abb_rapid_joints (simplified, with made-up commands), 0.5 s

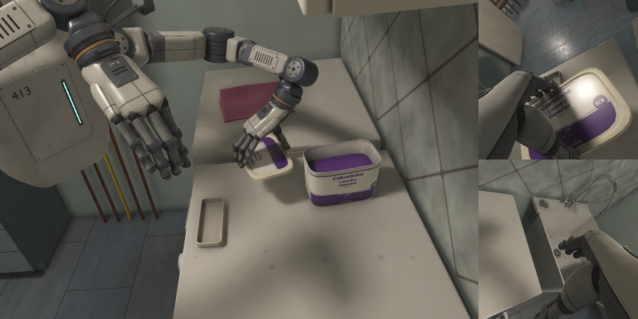R joints 115 13 -80 94 -102 98 -101, 441 38 376, 0 0 -100, 100 0 0, 96, tips 15 -12 123, 21 106 124, 4 106 125, -13 107 122, -28 104 102. L joints 30 73 -31 83 109 -103 -115, 322 367 113, 4 -1 -100, 49 87 1, 96, tips 14 16 122, 21 -108 123, 4 -109 123, -12 -109 121, -28 -103 103. Torso joints 640. Camera 876 -173 690, -61 51 -61, 70 71 -11
T_ROB_R: MoveAbsJ [114.6,13.1,-80.1,94.2,-101.6,97.8,-100.7], v10, fine, tool0;
T_ROB_R: g_MoveTo 96.0;
T_ROB_R: Set_thumb [14.9,-12.0,123.1];
T_ROB_R: Set_index [21.1,105.6,124.2];
T_ROB_R: Set_middle [3.9,106.3,125.3];
T_ROB_R: Set_ring [-12.6,106.7,121.6];
T_ROB_R: Set_little [-28.2,104.3,102.2];
T_ROB_L: MoveAbsJ [29.9,73.4,-31.4,83.1,109.3,-102.6,-115.1], v10, fine, tool0;
T_ROB_L: g_MoveTo 96.0;
T_ROB_L: Set_thumb [14.1,16.1,121.6];
T_ROB_L: Set_index [21.2,-108.1,123.2];
T_ROB_L: Set_middle [4.1,-109.4,123.1];
T_ROB_L: Set_ring [-12.3,-108.7,120.7];
T_ROB_L: Set_little [-27.8,-102.7,103.1];
Set_torso [640.5];

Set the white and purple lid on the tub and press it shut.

T_ROB_R: MoveAbsJ [114.6,13.2,-80.1,94.2,-101.6,97.8,-100.7], v10, fine, tool0;
T_ROB_L: MoveAbsJ [30.1,78.0,-27.1,81.6,115.0,-95.8,-99.1], v100, fine, tool0;
T_ROB_L: g_MoveTo 94.6;
T_ROB_L: Set_thumb [14.4,8.2,124.3];
T_ROB_L: Set_index [21.1,-105.7,124.0];
T_ROB_L: Set_middle [4.1,-110.0,123.1];
T_ROB_L: Set_ring [-12.3,-108.7,120.8];
T_ROB_L: Set_little [-27.7,-103.4,102.6];
